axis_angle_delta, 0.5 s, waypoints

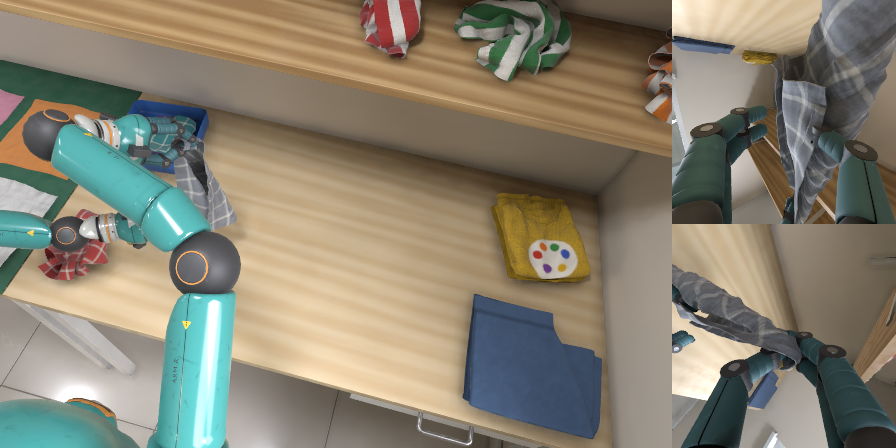R 620 -26 1170, 64 -46 -61, 59 -22 78, 0, tips 0 -1 144, 12 4 148, -12 3 147. L 581 -12 986, 53 -84 -11, 84 54 1, 37, tips 0 28 146, 12 -27 147, -12 -26 147. Base. Camera 111 -402 1842, 53 8 -84, 25 -97 6

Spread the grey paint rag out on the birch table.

right position: 0.0 0.0 0.0; rotation: -0.16 -0.22 -0.96 0.1; thumb: 0.0 2.7 -1.9; index: 0.0 -2.5 -1.7; middle: 0.0 -2.4 -1.4
left position: 0.0 0.1 -1.5; gripper: 3.5; thumb: 0.0 -0.1 0.0; index: 0.0 0.0 0.0; middle: 0.0 0.0 0.0
